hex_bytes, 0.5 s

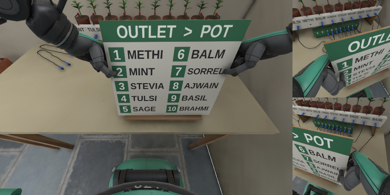R 232 213 235, -52 79 -32, 0 38 93, 0, tips 17 40 106, 18 57 108, 7 45 63, -10 43 56, -22 42 51. L -91 221 239, 50 79 -35, -1 -39 -92, 0, tips 17 -33 108, 20 -49 108, 6 -47 65, -10 -43 56, -22 -42 51. Base. Head 0 43. Camera 408, 0 82 57, 100 0 0

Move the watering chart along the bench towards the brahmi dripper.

5A98246C67EA7FD7F9FF2800800800800800800800800800800800800800800800A3E7EA982800800800FFF800800800800800800800800800800800800800800800800800800800800
